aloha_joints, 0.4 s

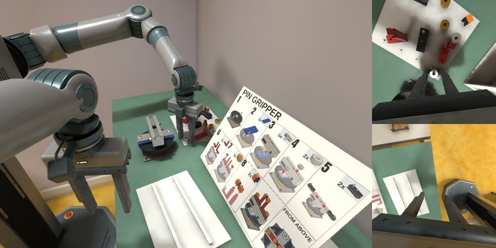R joints 105 48 -102 126 -82 84 -17, 486 -218 148, 0 1 -100, -100 -5 0, 64. L joints 103 30 -123 95 100 -63 119, 636 185 22, 0 0 -100, 87 -50 0, 41. Torso joints 673. Base. Camera 666 -472 519, -4 84 -55, 100 2 -3
[1.789, 0.517, -2.154, 1.652, 1.737, -1.092, 2.085, 0.32, 1.829, 0.842, -1.772, 2.201, -1.439, 1.459, -0.290, 0.50, 0.673, 0.000, 0.000, 0.000]

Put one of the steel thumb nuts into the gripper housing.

[1.789, 0.517, -2.153, 1.651, 1.738, -1.093, 2.084, 0.01, 1.829, 0.842, -1.772, 2.201, -1.439, 1.459, -0.290, 0.50, 0.673, 0.000, 0.000, 0.000]
